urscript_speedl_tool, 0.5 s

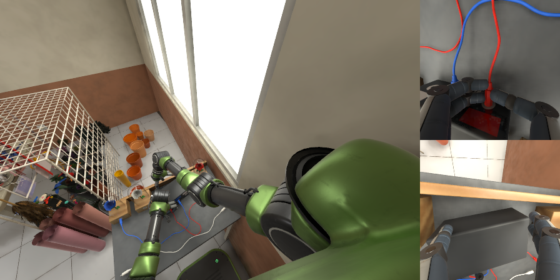R -284 864 450, 17 98 11, 74 -20 64, 126, tips 0 -75 146, 12 74 146, -12 74 146. L -236 934 289, 26 94 22, -73 34 -59, 3, tips 0 9 123, 12 -10 130, -12 -12 131. Base. Camera 1761, 0 72 70, 100 0 0

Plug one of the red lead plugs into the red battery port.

speedl(in_tool([0.001, 0.000, -0.001, 0.00, 0.00, 0.00]), a=5) # right
rq_move(0) # right
set_thumb([0.000, 0.008, 0.001]) # right
set_index([0.000, -0.009, 0.000]) # right
set_middle([0.000, -0.009, 0.000]) # right
speedl(in_tool([0.000, 0.000, 0.000, 0.00, 0.00, 0.00]), a=5) # left
rq_move(255) # left
set_thumb([0.000, 0.001, 0.003]) # left
set_index([0.000, 0.000, 0.000]) # left
set_middle([0.000, -0.001, 0.003]) # left
set_base([0.000, 0.000, 0.000])
